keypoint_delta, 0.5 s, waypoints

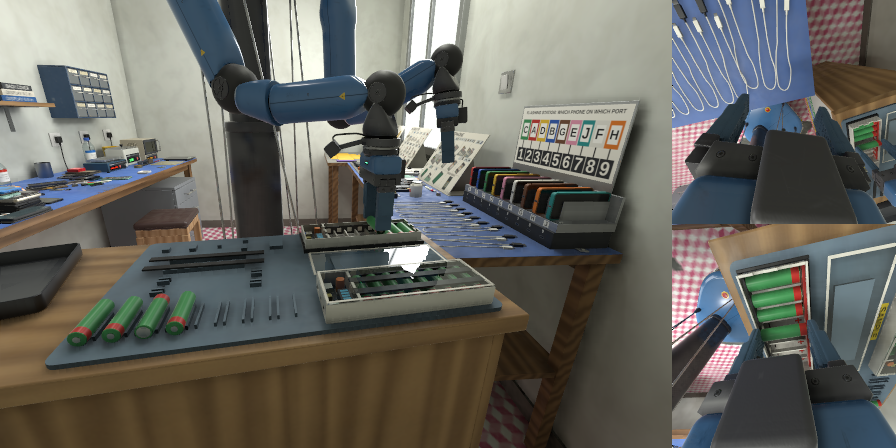R 80 186 571, 0 100 0, 21 0 -98, 64. L 289 94 804, 12 99 -9, -33 -4 -94, 94. Base. Camera 1102, 0 33 94, 100 -1 0

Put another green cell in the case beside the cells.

R500507500498500516502500486 L500500500 B500500500
